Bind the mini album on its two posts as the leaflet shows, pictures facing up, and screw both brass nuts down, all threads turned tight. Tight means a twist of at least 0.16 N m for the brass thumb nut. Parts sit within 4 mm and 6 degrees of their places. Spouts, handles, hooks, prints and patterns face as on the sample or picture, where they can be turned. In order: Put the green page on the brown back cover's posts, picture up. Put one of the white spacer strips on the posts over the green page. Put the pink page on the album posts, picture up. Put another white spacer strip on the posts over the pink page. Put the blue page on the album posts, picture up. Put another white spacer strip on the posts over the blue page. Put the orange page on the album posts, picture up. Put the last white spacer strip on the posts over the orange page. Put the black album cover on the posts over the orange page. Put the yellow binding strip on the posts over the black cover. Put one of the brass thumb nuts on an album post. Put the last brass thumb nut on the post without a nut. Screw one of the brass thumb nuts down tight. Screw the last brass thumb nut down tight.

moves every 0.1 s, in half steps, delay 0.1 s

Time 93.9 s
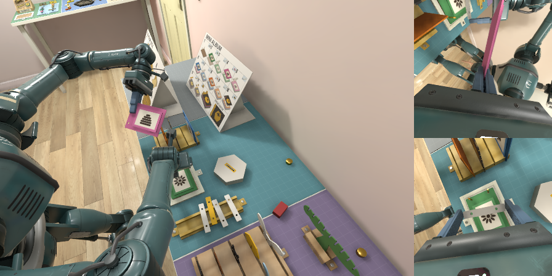C549 R459659360489587549598500521093e466585262 L427625390482550415480414453002e361603438

R494508524501474499500
R495516517501480499500
R497524509
R500526503500496500500
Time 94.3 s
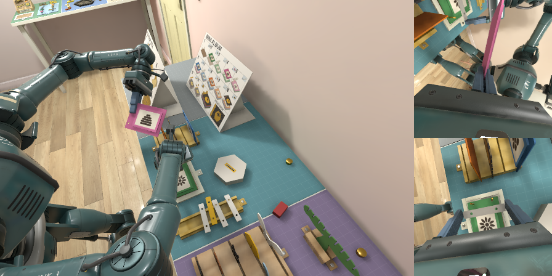C549 R458662364481587546593500538093e467591267 L427625390483550415481414453002e361603438

R500518500
R500508500
hold
hold
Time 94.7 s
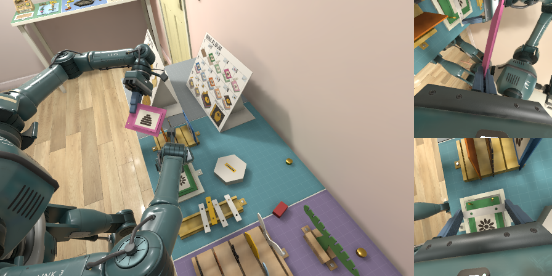C549 R458665364481587546592500538093e467594268 L427625390483550415480414453002e361603438

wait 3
R496496510
R491494519
R488494522500498500500
R489496520
